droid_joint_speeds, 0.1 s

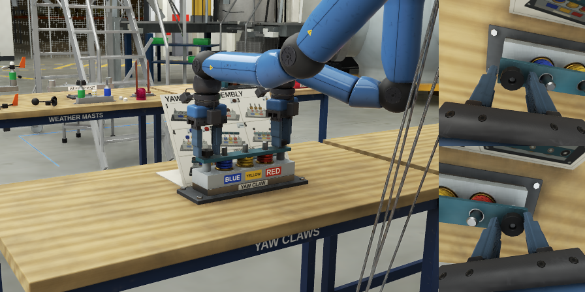R joints 18 -9 117 0 -108 -171, 360 -306 124, 0 0 -100, -45 -90 0, 37. L joints -37 39 50 0 -89 171, 537 -133 123, 0 0 -100, -72 -69 0, 46. Torso joints 834. Base. Camera 211 1253 463, 20 -95 -22, -98 -21 1

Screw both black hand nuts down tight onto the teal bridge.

[-0.01, 0.00, -0.02, 0.00, 0.01, -0.03, 1.00, 0.01, 0.00, 0.00, 0.00, 0.00, -0.01, 0.94, 0.000, 0.000, 0.000, 0.00]
